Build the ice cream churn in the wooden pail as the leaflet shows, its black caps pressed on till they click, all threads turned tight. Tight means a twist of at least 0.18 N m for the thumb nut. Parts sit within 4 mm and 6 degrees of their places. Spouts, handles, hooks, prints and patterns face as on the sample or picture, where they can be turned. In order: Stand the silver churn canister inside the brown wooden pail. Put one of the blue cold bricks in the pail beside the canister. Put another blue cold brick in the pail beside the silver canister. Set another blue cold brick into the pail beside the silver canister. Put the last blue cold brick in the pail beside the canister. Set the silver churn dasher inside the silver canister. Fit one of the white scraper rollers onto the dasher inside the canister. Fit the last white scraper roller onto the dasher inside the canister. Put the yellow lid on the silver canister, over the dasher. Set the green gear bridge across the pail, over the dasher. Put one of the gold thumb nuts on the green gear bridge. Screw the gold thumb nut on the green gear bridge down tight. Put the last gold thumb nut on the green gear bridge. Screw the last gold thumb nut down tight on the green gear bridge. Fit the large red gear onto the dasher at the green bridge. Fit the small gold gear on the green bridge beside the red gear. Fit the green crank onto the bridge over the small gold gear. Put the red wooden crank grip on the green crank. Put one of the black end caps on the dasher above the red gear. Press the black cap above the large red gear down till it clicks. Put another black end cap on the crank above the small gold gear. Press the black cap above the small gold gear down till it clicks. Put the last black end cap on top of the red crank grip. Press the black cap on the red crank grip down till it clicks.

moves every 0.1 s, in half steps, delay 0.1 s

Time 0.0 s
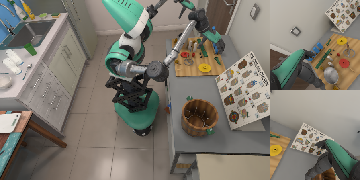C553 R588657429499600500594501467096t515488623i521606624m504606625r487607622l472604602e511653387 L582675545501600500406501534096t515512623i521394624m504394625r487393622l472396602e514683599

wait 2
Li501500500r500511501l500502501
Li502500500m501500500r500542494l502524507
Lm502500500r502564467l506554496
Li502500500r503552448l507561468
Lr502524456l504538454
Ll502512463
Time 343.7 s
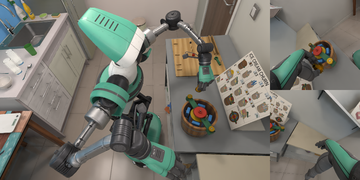C553 R506642277500600500595500468096t515488623i521606624m504606625r487607622l472604602e418647281 L572690384501600499504501600015t516470624i524440625m506441625r490457556l478458551e545644489

L499482418500538500500
L500480417500538500500
L500482417500538500500
L500482417499540499500
L499482418499540499500e509498391
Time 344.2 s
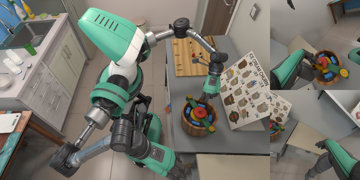C553 R505642277500600500595500468096t515488623i521606624m504606625r487607622l472604602e418647281 L572686363500600499537501593015t516470624i524440625m506441625r490457556l478458551e554644465

L499480421500538500500
L499482426500534500500
L499486438500530500500
L501490453499522499500
L501492473499514499500
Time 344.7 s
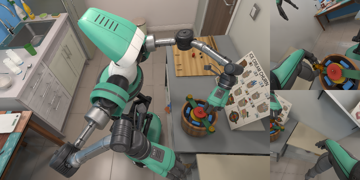C553 R505642277500600500595500468096t515488623i521606624m504606625r487607622l472604602e418647281 L572682345500600499563501578014t516470624i524440625m506441625r490457556l478458551e554645437

L501494487
Li497510497m500506498
L500498500500500500500
hold
hold
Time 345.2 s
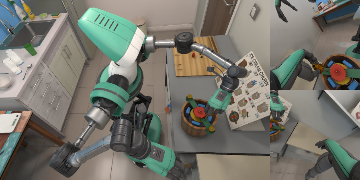C553 R505642277500600500595500468096t515488623i521606624m504606625r487607622l472604602e418647281 L573681342500600498566501575015t516470624i523439625m506441625r490457556l478458551e552645431

hold
L499508501
L499518501
L500524500
L500522500
L500514500t501485495
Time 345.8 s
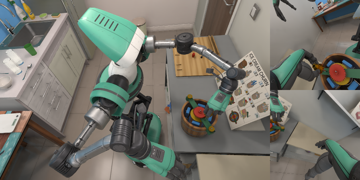C553 R505642277500600500595500468096t515488623i521606624m504606625r487607622l472604602e418647281 L572685342500600498566501575015t516470624i523439625m506441625r490457556l478458551e553647431

hold
hold
hold
hold
L501498501499502501500
L501500501500504503500
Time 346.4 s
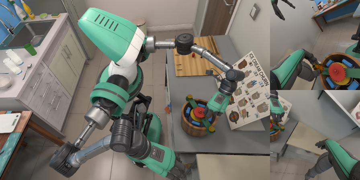C553 R505642277500600500595500468096t515488623i521606624m504606625r487607622l472604602e418647281 L572687342500600498566501575015t516470624i523439625m506441625r490457556l478458551e553648431

L501504501499504504500
L501508501499504504500
L501510501499504504500
L500510500t500485496m500507497
L500508500500502500500
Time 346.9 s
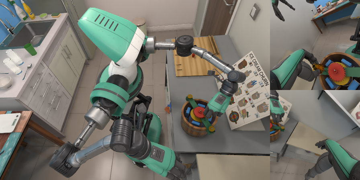C553 R506642277500600500595500468096t515488623i521606624m504606625r487607622l472604602e418647281 L573689343497600497569504572015t516470624i523439625m506441625r490457556l478458551e553650430

L499506501
hold
hold
L500498500
hold
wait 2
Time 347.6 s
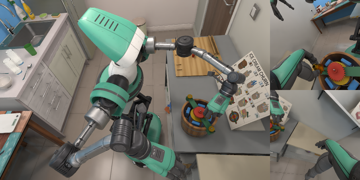C553 R505642277500600500595500468096t515488623i521606624m504606625r487607622l472604602e418647281 L573690342497600497569504572015t514471624i523440625m507441625r490457556l478458551e553650430

L500502500
L500506500
L499514501e501500504
L499520501
L500528500t502483495i499509497m499506497
L500528500
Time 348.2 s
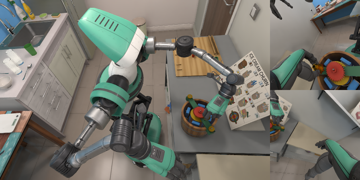C553 R505642277500600500595500468096t515488623i521606624m504606625r487607622l472604602e418647281 L573693343497600497569504572015t514471624i523440625m507441625r490457556l478458551e553651430

L500530500
L499530501
L500526500
L500518500
L500510500
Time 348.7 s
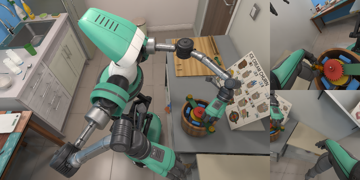C553 R505642277500600500595500468096t515488623i521606624m504606625r487607622l472604602e418647281 L573701342497600497569504572015t515470624i523440625m506441625r490457556l478458551e553655430

L499508501
hold
hold
hold
L500500500t501492498i499505499m500503499
Lt500499500i500501500m500501500
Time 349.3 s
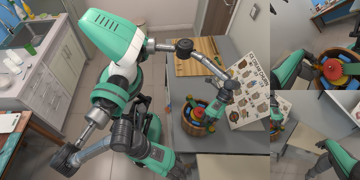C553 R505642277500600500595500468096t515488623i521606624m504606625r487607622l472604602e418647281 L573702343497600497569504572015t515470624i523440625m506441625r490457556l478458551e553656431

Lt500501500i500499500m500499500
Lt500502500i500499500m500498500
Lt500502500i500498500m500498500
Lt500502500i500497500m500497500
Lt500505500i500493500m500493500r500502503l500502502
Lt501503500r500503504l500501503
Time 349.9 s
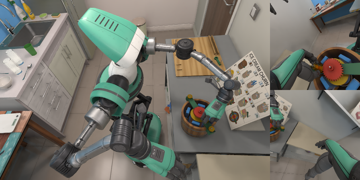C553 R505642277500600500595500468096t515488623i521606624m504606625r487607622l472604602e418647281 L573702342497600497569504572021t514473624i524437626m506438625r490457556l478458551e553656431

Lt501501500m500495500r500503504l501502506
Lr500501505
Lr500500504l500500503
Lr500499503l500500502
L500492500r500500502l500500502
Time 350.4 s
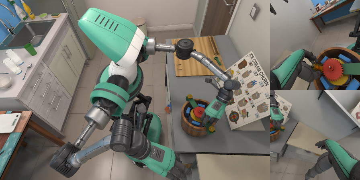C553 R505642277500600500595500468096t515488623i521606624m504606625r487607622l472604602e418647281 L573702342497600497569504572029t515476624i524431626m506431625r490460563l479460557e553656431

L500480500r500500502
L500456500r500500502e497474500
L499434501e497464497
L500424500e494464494
L499432501e494470494
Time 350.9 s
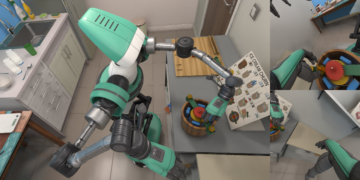C553 R506642277500600500595500468096t515488623i521606624m504606625r487607622l472604602e418647281 L573695343497600497569504572029t515475624i524431626m506431625r490460566l478460559e553652430

L500450500
L500470500
L500488500
hold
hold
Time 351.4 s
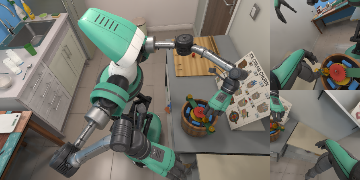C553 R505642277500600500595500468096t515488623i521606624m504606625r487607622l472604602e418647281 L573684342497600497569504572029t515475624i524431626m506431625r490460566l478460559e552647429

hold
L503502511500494500500t500505500i500495499m500495500
L507506524500488500500t500508500i500492499m500492500
L516514549500478500500i500493500
L521520568500470500500e518502602
L524522582500464500500e514500614
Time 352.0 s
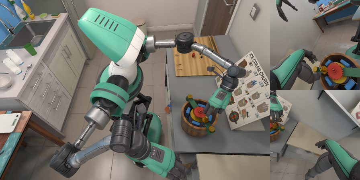C553 R505642276500600500595500468096t515488623i521606624m504606625r487607622l472604602e418647281 L574685347497600497563504577043t515482624i524424625m506424625r490460566l478460559e554648436

L522522583500462500500e504498613
L522524583500460500500
L522524583500460500500
L524524585500462500500
L525522583501462501500
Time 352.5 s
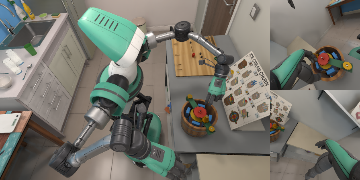C553 R505641277500600500595500468096t515488623i521606624m504606625r487607622l472604602e418647281 L580691368498600496535504594045t515483624i524423626m506423625r490460566l478460559e555648465

L526524585501462501500e471498587
L525524583503460500500
L525524583501462499500
L526522582500462500500
L528524583500462500500
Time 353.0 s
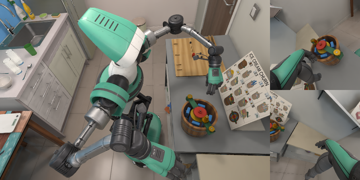C553 R505641277500600500595500468096t515488623i521606624m504606625r487607622l472604602e418647281 L586697389499600497502503600045t515483624i524423626m506423625r490460566l478460559e547649486

L529524582501460501500
L531524580503460500500e460504556
Re499498501 L531524580501462499500e460502547
L532524579501462499500
L532522579500460500500
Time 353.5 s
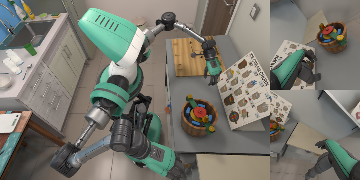C553 R506642277500600500595500468096t515488623i521606624m504606625r487607622l472604602e418648281 L593704409500600497468503595045t515483624i524423626m506423625r490460566l478460559e537651501

L533524580501460501500
L535522579500462500500
L538524576501462499500
L538526576503460500500
L539524577501460501500
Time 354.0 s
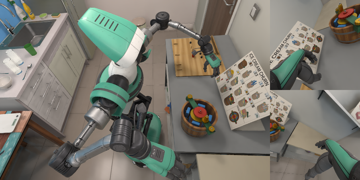C553 R505642277500600500595500468096t515488623i521606624m504606625r487607622l472604602e417647281 L601709429501600497438503579045t515483624i524423626m506423625r490460566l478460559e528654509

L539522577500460500500
L540522576501462499500
L540524576501462499500
L543524576500462500500
L545524574500460500500
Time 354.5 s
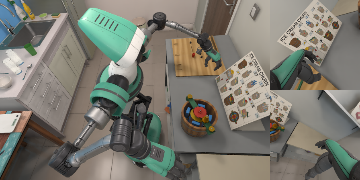C553 R505641277500600500595500468096t515488623i521606624m504606625r487607622l472604602e417647281 L611715449501600498416502554045t515483624i524423626m506423625r490460566l478460559e523657513

L545524572503460500500e504496499
L545524572503460500500
L546522573501462499500
L546524573500462500500
L548524572501460499500
